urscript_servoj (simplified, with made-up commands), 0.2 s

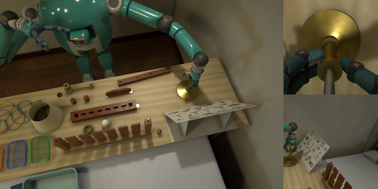R joints 73 55 -1 136 73 -67 109, 389 -53 546, 57 82 -7, 79 -53 32, 126, tips 0 -75 146, 12 74 147, -12 74 147. L joints 68 72 -45 42 -98 91 158, 512 607 122, 0 0 -100, -99 11 0, 22, tips 0 20 146, 12 -18 147, -12 -19 147. Torso joints 469. Base. Camera 1039 175 1217, -42 9 -90, 21 98 0
right: servoj([1.2810, 0.9613, -0.0260, 2.3808, 1.2790, -1.1681, 1.8951])
right: rq_move(0)
right: set_thumb([0.000, -0.075, 0.146])
right: set_index([0.012, 0.074, 0.147])
right: set_middle([-0.012, 0.074, 0.147])
left: servoj([1.1837, 1.2576, -0.7923, 0.7397, -1.7145, 1.5958, 2.7554])
left: rq_move(211)
left: set_thumb([0.000, 0.020, 0.146])
left: set_index([0.012, -0.018, 0.147])
left: set_middle([-0.012, -0.019, 0.147])
set_torso([0.469])
set_base([0.000, 0.000, 0.0000])

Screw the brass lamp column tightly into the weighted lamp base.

left: servoj([1.1841, 1.2578, -0.7935, 0.7396, -1.7137, 1.5953, 2.7292])
left: rq_move(232)
left: set_thumb([0.000, 0.014, 0.146])
left: set_index([0.012, -0.013, 0.147])
left: set_middle([-0.012, -0.014, 0.147])
